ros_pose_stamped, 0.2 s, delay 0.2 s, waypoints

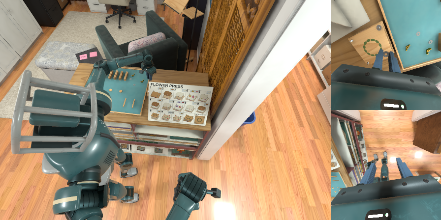R 421 -245 1243, 0 0 -100, -1 -100 0, 58. L 348 585 1003, -1 -2 -100, -62 79 -1, 16. Base. Camera 330 -289 1952, 9 51 -85, 99 -15 1
right_pose: {position: {x: 0.4210, y: -0.2452, z: 1.2426}, orientation: {x: -1.000, y: 0.005, z: -0.002, w: 0.002}}
right_gripper: {position: 0.0579}
left_pose: {position: {x: 0.3481, y: 0.5850, z: 1.0030}, orientation: {x: 0.327, y: -0.945, z: 0.010, w: 0.006}}
left_gripper: {position: 0.0161}
base: {forward: 0.0000, left: 0.0000, turn_left: 0.000}

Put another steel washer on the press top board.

right_pose: {position: {x: 0.4212, y: -0.2449, z: 1.2421}, orientation: {x: -1.000, y: 0.006, z: -0.001, w: 0.001}}
left_pose: {position: {x: 0.3649, y: 0.6369, z: 0.9674}, orientation: {x: 0.432, y: -0.902, z: 0.001, w: -0.002}}
left_gripper: {position: 0.0106}
base: {forward: -0.0002, left: -0.0001, turn_left: 0.000}
